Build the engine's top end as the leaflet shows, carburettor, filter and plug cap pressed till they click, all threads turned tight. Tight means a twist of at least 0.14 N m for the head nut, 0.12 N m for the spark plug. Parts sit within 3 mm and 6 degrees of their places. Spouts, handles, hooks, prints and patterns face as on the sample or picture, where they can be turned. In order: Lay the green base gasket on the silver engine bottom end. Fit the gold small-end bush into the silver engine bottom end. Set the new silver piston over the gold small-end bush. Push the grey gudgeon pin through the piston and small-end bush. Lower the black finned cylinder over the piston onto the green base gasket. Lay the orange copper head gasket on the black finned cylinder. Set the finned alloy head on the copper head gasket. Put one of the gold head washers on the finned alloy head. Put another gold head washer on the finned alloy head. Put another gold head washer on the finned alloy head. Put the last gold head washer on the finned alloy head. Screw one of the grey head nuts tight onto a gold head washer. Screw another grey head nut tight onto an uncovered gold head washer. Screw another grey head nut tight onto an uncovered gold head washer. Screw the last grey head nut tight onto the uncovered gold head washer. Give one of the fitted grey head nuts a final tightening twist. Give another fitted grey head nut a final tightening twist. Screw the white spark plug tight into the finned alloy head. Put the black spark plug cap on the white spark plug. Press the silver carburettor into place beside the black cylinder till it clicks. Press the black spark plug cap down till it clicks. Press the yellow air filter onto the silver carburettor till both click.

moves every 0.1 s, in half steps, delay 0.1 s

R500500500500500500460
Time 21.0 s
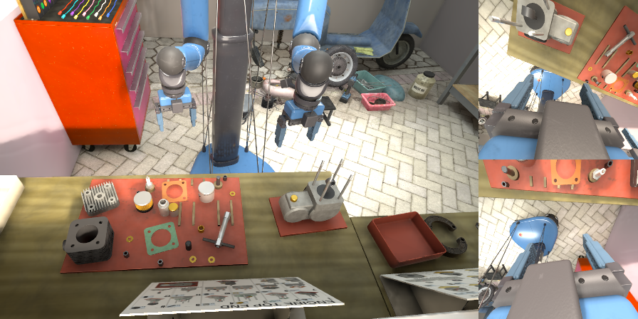C546 R462659433500600500405500467094e470625509 L552639402500600500405500467094e563605478

R509494495498502500460 L509498505497504504500
R522486487494506497460 L522494515493512507500
R543474480489510494460 L535494525488520510500
R565462473485512494460 L542492532484524514500
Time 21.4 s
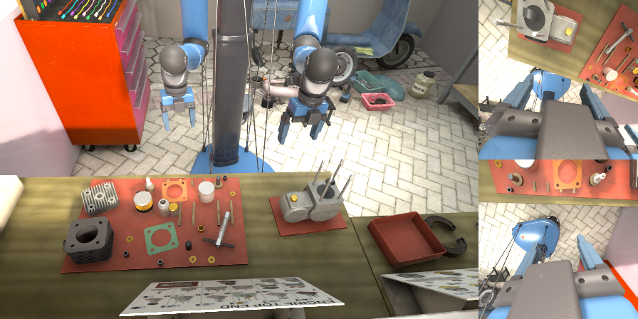C546 R465657431501600497404501471065e470625508 L555639404496600496404495474094e565607480

R581454471481516491462 L545492537482526516500
R589452474479518489500 L545492537482528516500
R592452479482518487500 L541490536482528514500
R593454483482516487500 L539490538480526511500
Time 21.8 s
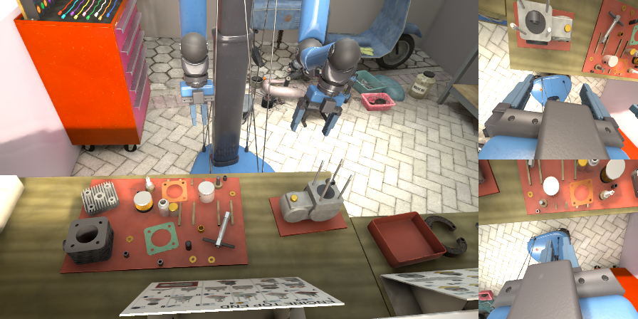C546 R483647426506598482402503482020e468625507 L565637412483597484402482496094e572615492

R593454489482516487500 L539490538478526511500
R593452497482516485500 L537490540478526511500
R594454506482516485500 L534490541478526511500
R594454510482514485500 L532490543476524511500
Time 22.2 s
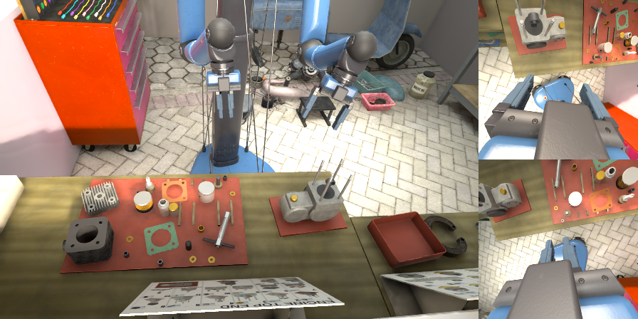C546 R504637424513594468401511494020e468625503 L573635421470592473405475520094e577620504

R593454516484514486500 L532490543475524508500
R588458521486514486500 L530490543475524506500
R577462523488512486500 L528488542475522506500
R567466524488510486500 L526488544473522508500
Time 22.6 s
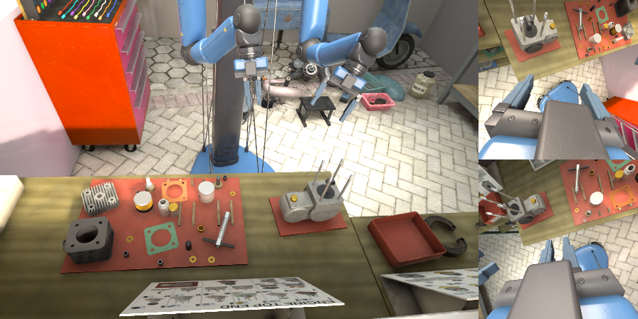C546 R524627428518588455402521503020e469625499 L580632431458583462413475542094e578623516

R555472522490508488500 L524488546471522506500
R544478520493506493500 L522488546471520504500
R530484516495504495500 L520488545471520504500
R521488511497502495500 L520488545471520504500
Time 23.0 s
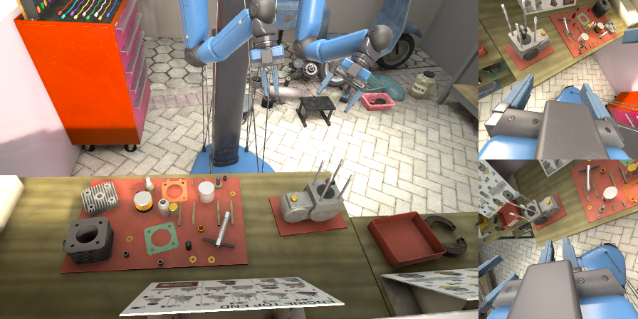C546 R536621433521583448404528507020e473625497 L585629441448571453422483560094e577625526

R513492506 L518488545471518504500
L514490542473516504500
L509492534477512503500
L507494523484508502500
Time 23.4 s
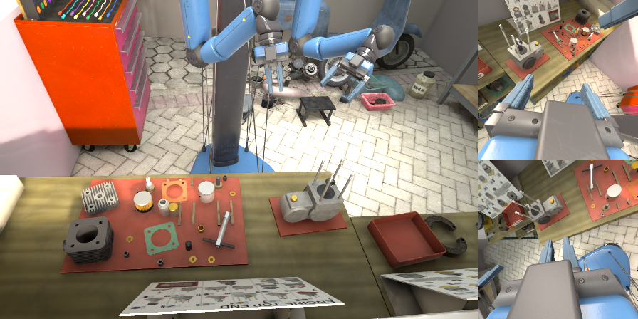C546 R538620434522582447405530507020e475625496 L589627451439558446431496572094e573625533

L504496515490504501500
hold
hold
hold
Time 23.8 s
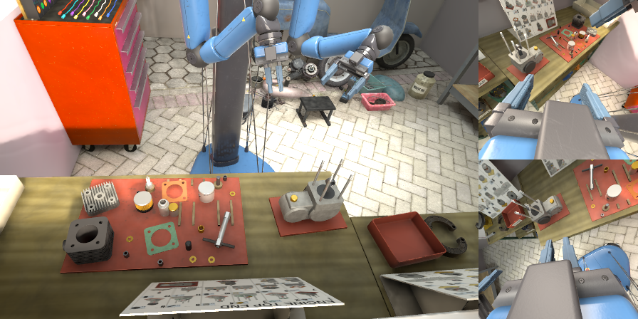C546 R538620434522582447405530507020e475625496 L590626454438554444433500574094e571625535

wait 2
B499499503
B498496511
B495492523
B493489534
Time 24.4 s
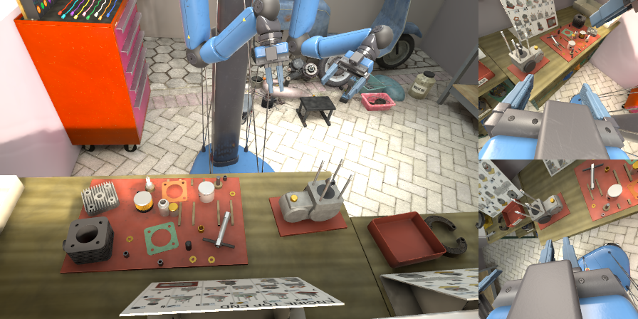C546 R539620434522582447405530506020e474625496 L591626455438554443432500573094e570625536

B491485543
B490482552
B488479560
B487477566
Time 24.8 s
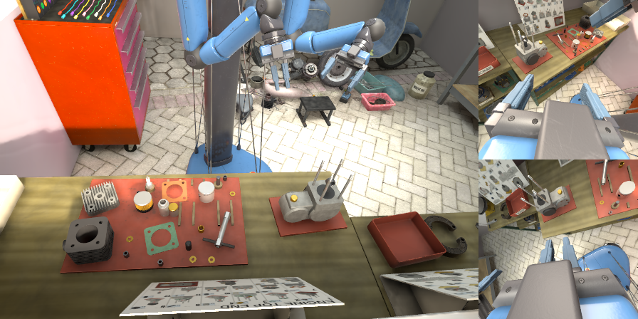C546 R545620440529582451405530494020e473625492 L593626467446554435423500564094e563625545

B486476571
B486475574
B486474576
B486474576
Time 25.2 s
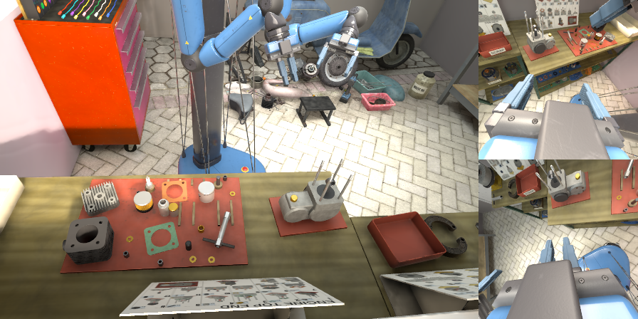C546 R552620451539582458408530473020e471625486 L594626487462554425411500546094e547625557

B486475574
B487476570
B488477565
B489480559
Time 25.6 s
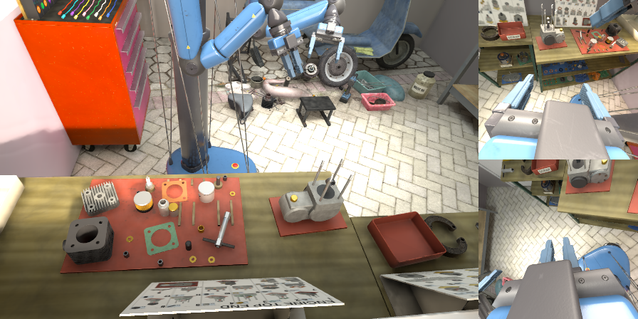C546 R558620463548582468417530453020e471625479 L590626509480554418403500524094e529625565

B490483551
B491486541
B493489531
B496493521
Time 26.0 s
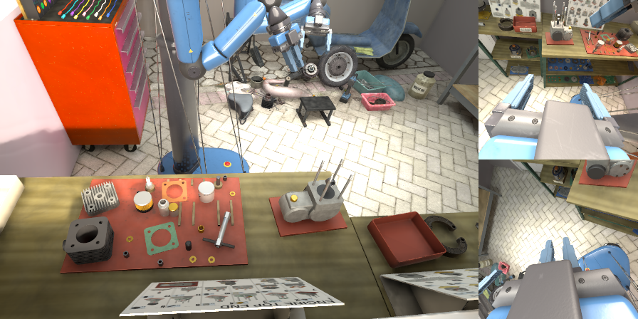C546 R560620473552582476426530440020e471625474 L584626523493554416400500508094e515625569

B498497510
hold
hold
hold
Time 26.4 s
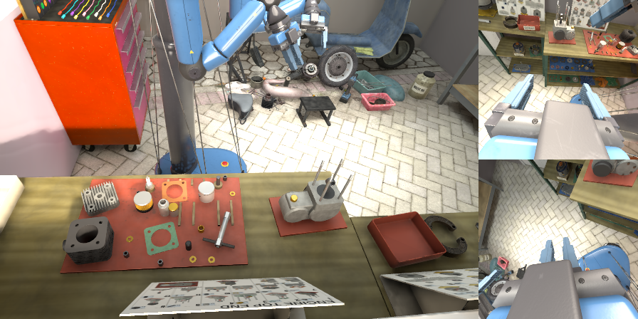C546 R560620475553582478428530437020e471625473 L582626526497554416400500504094e511625569

hold
hold
R490506484500498502506
R481514467497494506500
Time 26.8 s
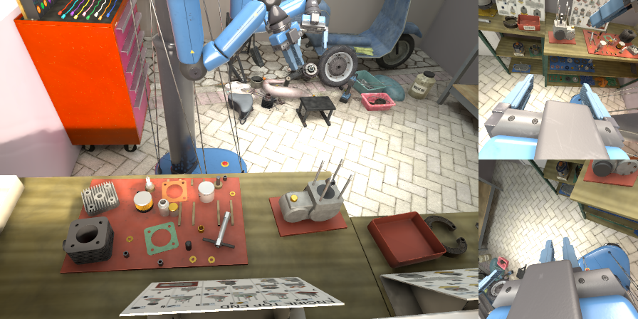C546 R560620475553582478428530437020e472625473 L583626526497554416400500504094e511625569

R467524449495488509500
R453534433494484511500
R444538423494482513500
R441542421492480515500
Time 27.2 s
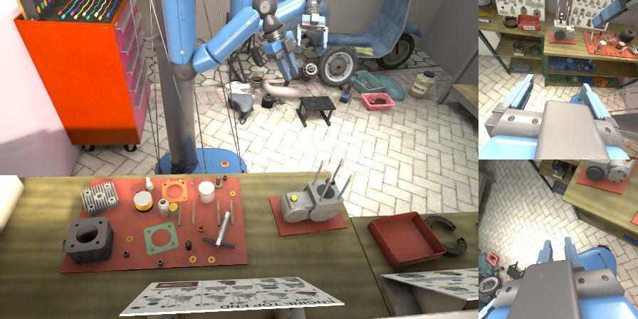C546 R553625464549585480432523430026e462625472 L583626526497554416400500504094e511625569

R441544423492480515500
R440546425494478515500
R440548425493476517500
R442550425491476517500
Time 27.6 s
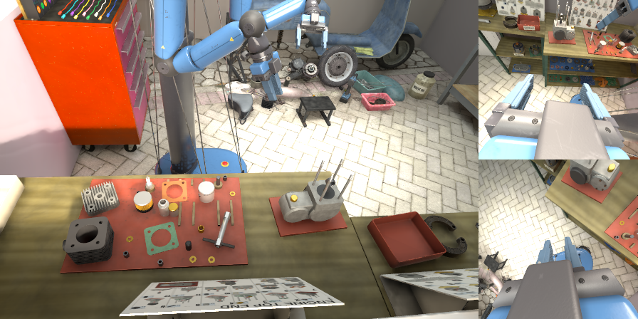C546 R540635447543589484443513419026e450624477 L582626526497554416400500504094e511625569

R442552425491476517500
R442552423493474517500
R443552421495474518500
R445552421495474518500
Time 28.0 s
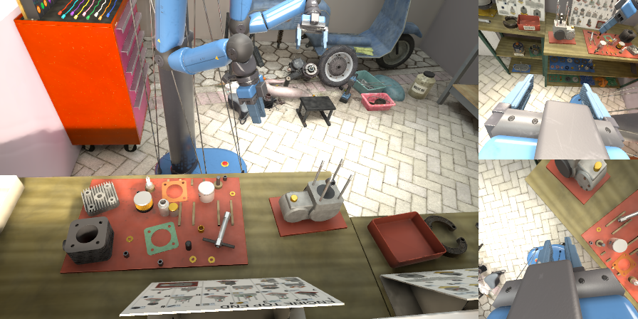C546 R527647430534593487459502409026e450623484 L583626526497554416400500504094e511625569

R445550421495474518500
R445548419496474516500
R445546417496476516500
R443546417498476516500
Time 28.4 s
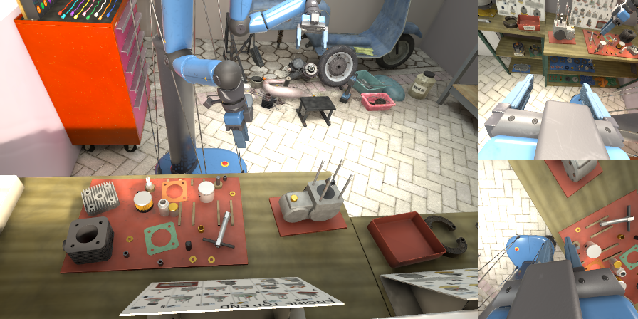C546 R515658412526596491478497402026e459625482 L583626526497554416400500504094e511625569

R441544419498476516500
R441540419498476514500
R439538418498478512500
R437538418500480512500
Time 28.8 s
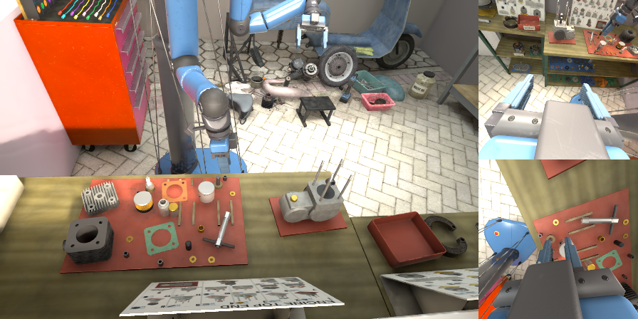C546 R502668395517598494497495400026e465625472 L583626526497554416400500504094e511625569

R433536421500480512500
R430532423500480512500
R428532425500482512500
R426530427501482510500
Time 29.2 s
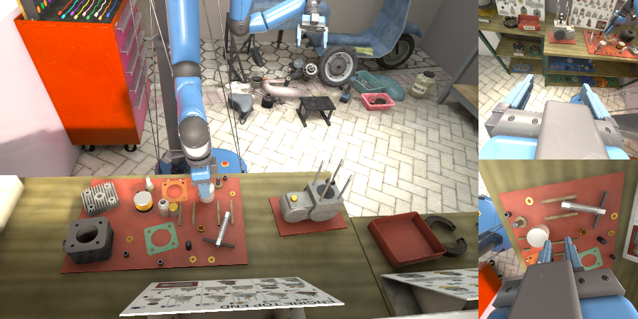C546 R487676377511599497513496401026e468624458 L583626526497554416400500504094e511625569

R425528431501482510500
R427526435501484510500
R433522444501486508500
R440518453501488506500
